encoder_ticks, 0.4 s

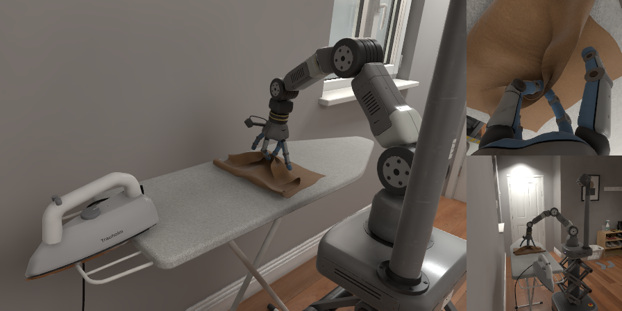R joints 10 37 86 2 49 77, 486 -77 928, 15 0 -99, 2 -100 1, 1, tips 0 -8 121, 75 0 122, 0 6 120, -81 0 120. Torso joints 200. Camera -259 763 1361, 69 -63 -36, -66 -75 4
2163,2464,3026,2068,2605,2928,1,0,-8,121,75,0,122,0,6,120,-81,0,120,200

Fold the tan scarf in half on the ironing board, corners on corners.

2219,2535,2937,2061,2662,2876,1,0,0,116,76,0,122,0,-7,112,-84,0,118,200
